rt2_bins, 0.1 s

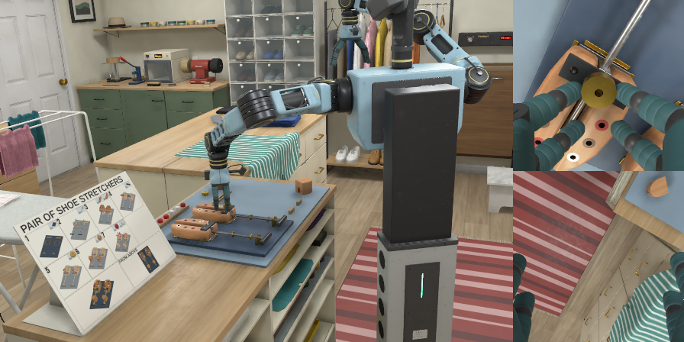R 468 62 1375, 0 0 -100, 0 100 0, 112, tips 19 -66 131, 19 66 131, -19 66 131, -19 -66 131. L 138 592 963, 0 0 -100, -100 -3 0, 24, tips 18 20 131, 19 -20 131, -19 -20 131, -19 19 131. Base. Camera -1503 590 1605, 95 -7 -31, -9 -99 -5

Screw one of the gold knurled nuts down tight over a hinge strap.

0 128 128 128 128 128 128 0 128 128 128 128 128 128 128 128 128 128 128 128 130 129 128 128 130 104 238 128 123 127 128 136 125 128 135 126 128 121 126 128 128 128
